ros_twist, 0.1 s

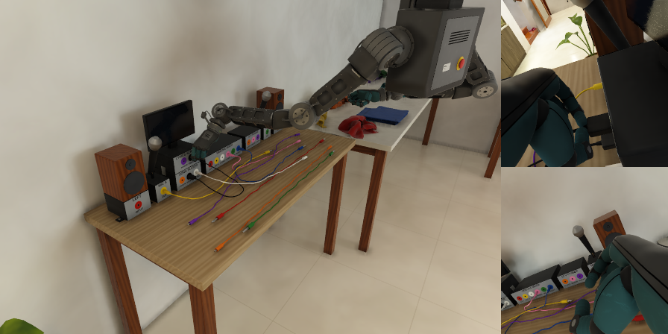R 344 -99 248, 8 89 -44, 99 -2 15, 9, tips 18 30 106, 18 64 108, 7 43 75, -10 40 66. L 542 660 113, 18 20 -96, 47 -88 -10, 0, tips 15 -38 106, 19 -54 109, 7 -45 63, -10 -43 56. Base. Camera -561 1272 726, 69 -56 -46, -63 -77 -1

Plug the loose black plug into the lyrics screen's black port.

right_twist: {linear: {x: 0.000, y: 0.000, z: 0.000}, angular: {x: 0.00, y: 0.00, z: 0.00}}
right_gripper: {position: 0.009}
right_thumb: {thumb_x: 0.000, thumb_y: 0.000, thumb_z: 0.000}
right_index: {index_x: 0.000, index_y: 0.000, index_z: 0.000}
right_middle: {middle_x: 0.000, middle_y: 0.000, middle_z: 0.000}
right_ring: {ring_x: 0.000, ring_y: 0.000, ring_z: 0.000}
left_twist: {linear: {x: 0.003, y: 0.003, z: 0.002}, angular: {x: 0.00, y: 0.00, z: 0.00}}
left_gripper: {position: 0.001}
left_thumb: {thumb_x: 0.000, thumb_y: 0.000, thumb_z: 0.000}
left_index: {index_x: 0.000, index_y: 0.000, index_z: 0.000}
left_middle: {middle_x: 0.000, middle_y: 0.000, middle_z: 0.000}
left_ring: {ring_x: 0.000, ring_y: 0.000, ring_z: 0.000}
cmd_vel: {linear: {x: -0.001, y: 0.000}, angular: {z: 0.01}}
